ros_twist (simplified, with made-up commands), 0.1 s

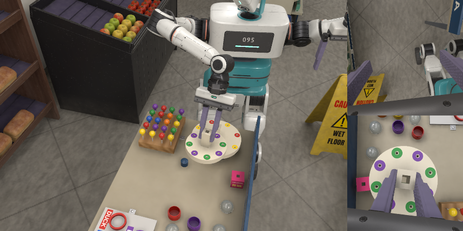R 598 -159 210, 39 -13 -91, -32 -95 -1, 30. L 340 300 353, 0 0 -100, 0 -100 0, 128. Base. Camera 1371 -206 1027, -73 -7 -68, -9 100 0

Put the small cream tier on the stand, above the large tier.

right_twist: {linear: {x: -0.138, y: 0.040, z: 0.190}, angular: {x: 0.00, y: -0.03, z: 0.13}}
right_gripper: {position: 0.020}
left_twist: {linear: {x: 0.000, y: 0.000, z: 0.000}, angular: {x: 0.00, y: 0.00, z: 0.00}}
left_gripper: {position: 0.128}
cmd_vel: {linear: {x: 0.000, y: 0.000}, angular: {z: 0.00}}
